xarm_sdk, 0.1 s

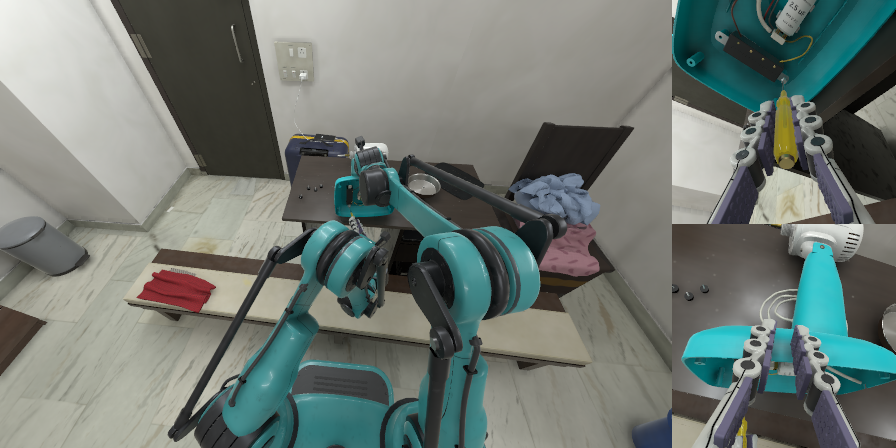R 769 -20 213, 72 4 -69, 7 -100 1, 17. L 647 -12 67, 94 28 -19, 8 -73 -68, 14. Camera 51 7 766, 64 6 -77, 9 -100 0
right.set_servo_cartesian([769.0, -20.3, 212.7, 179.1, -46.2, 4.6])
right.set_gripper_position(125)
left.set_servo_cartesian([647.0, -11.8, 66.7, -105.5, -44.9, -62.2])
left.set_gripper_position(105)

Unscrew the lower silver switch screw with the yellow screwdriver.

right.set_servo_cartesian([769.1, -21.3, 211.0, 179.3, -45.9, 4.3])
right.set_gripper_position(126)
left.set_servo_cartesian([646.7, -10.2, 68.0, -100.9, -8.9, -71.6])
left.set_gripper_position(0)
